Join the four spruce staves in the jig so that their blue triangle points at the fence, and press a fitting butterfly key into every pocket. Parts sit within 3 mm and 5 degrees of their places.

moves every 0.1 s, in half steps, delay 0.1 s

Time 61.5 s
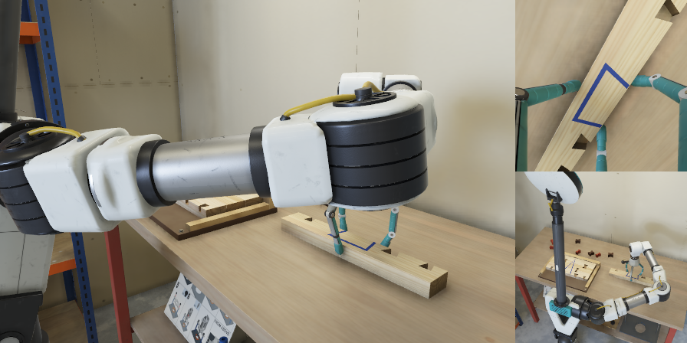C515 R545585426500600499579500561083t500462700i545528699m454528699e524518340

Rt500517498
Rt500517498
Rt500516497
Rt500515496
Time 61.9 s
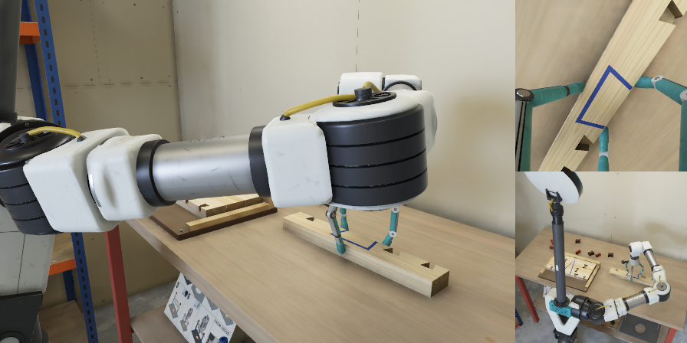C515 R545585426500600499579500561083t500468700i546532699m454532699e524518340

Rt500513496
hold
hold
hold
R497472501
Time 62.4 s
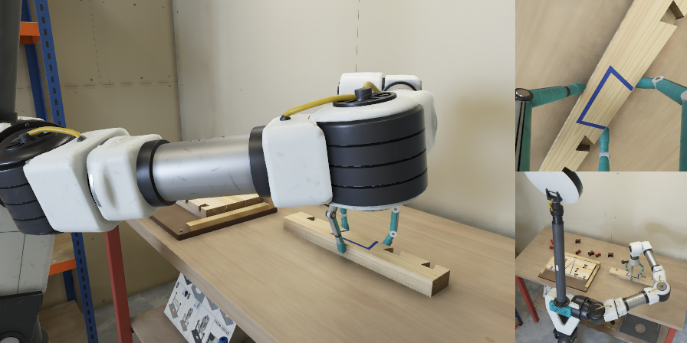C515 R545585426500600500579500561083t500469699i546533699m454533699e524518340

R493444503
R481412512e497466512
R459394521e496454518
R423406542
